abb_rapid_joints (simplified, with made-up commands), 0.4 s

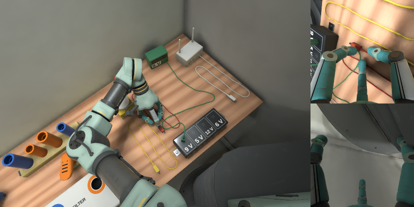R joints -32 7 -10 70 8 -36 4, 46 -231 372, 12 0 -99, 94 32 11, 142, tips 0 -82 147, 71 41 147, -71 41 147. L joints 55 49 -62 87 -136 137 68, 392 298 813, -51 -21 -84, 6 96 -27, 26, tips 0 21 147, 18 -11 147, -19 -11 147. Torso joints 345. Camera 130 240 1539, 42 7 -90, -9 -99 -11
T_ROB_R: MoveAbsJ [-31.9,7.3,-9.8,70.2,8.0,-35.5,3.6], v10, fine, tool0;
T_ROB_R: g_MoveTo 142.1;
T_ROB_R: Set_thumb [0.0,-81.8,146.7];
T_ROB_R: Set_index [70.7,40.8,146.7];
T_ROB_R: Set_middle [-70.7,40.8,146.7];
T_ROB_L: MoveAbsJ [54.7,48.6,-62.0,87.0,-136.1,136.6,67.6], v10, fine, tool0;
T_ROB_L: g_MoveTo 26.2;
T_ROB_L: Set_thumb [0.0,20.8,146.8];
T_ROB_L: Set_index [18.1,-10.8,146.6];
T_ROB_L: Set_middle [-18.7,-10.5,146.7];
Set_torso [345.2];

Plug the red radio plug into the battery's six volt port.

T_ROB_L: MoveAbsJ [52.3,48.3,-62.0,85.7,-134.7,135.9,67.2], v50, fine, tool0;
T_ROB_L: g_MoveTo 26.6;
T_ROB_L: Set_thumb [0.0,21.3,146.6];
T_ROB_L: Set_index [18.4,-10.7,147.1];
T_ROB_L: Set_middle [-19.2,-11.1,147.0];
